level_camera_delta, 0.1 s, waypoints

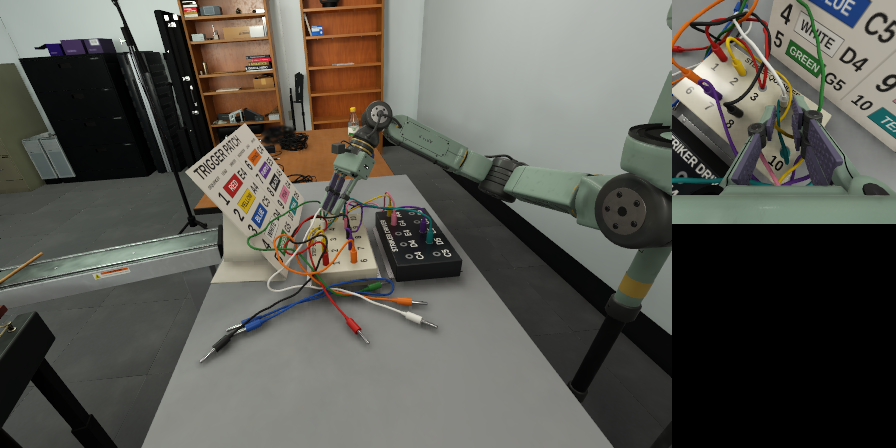R -28 348 710, -49 77 -42, -66 -1 75, 21. Base. Camera 447, -3 49 87, 100 6 0

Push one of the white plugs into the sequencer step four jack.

R520452512500500500501 B500500500
